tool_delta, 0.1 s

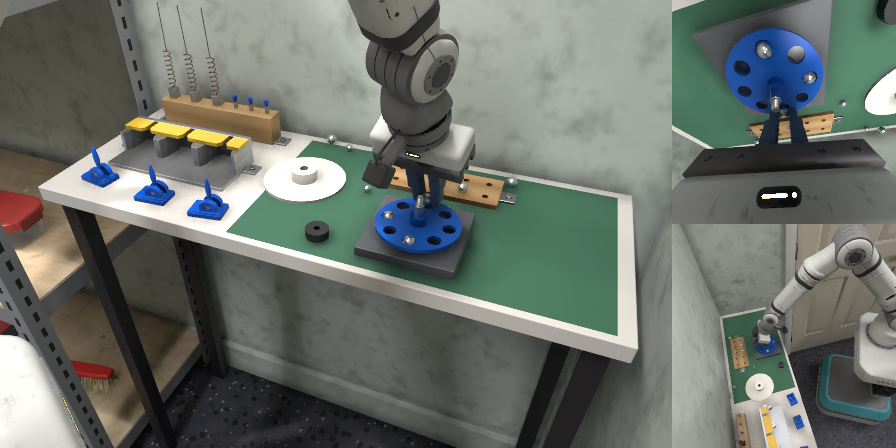R 114 386 575, 20 92 34, -86 0 51, 14. Camera 1192, -1 60 80, 100 2 0

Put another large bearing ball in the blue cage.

R501500502500500500486
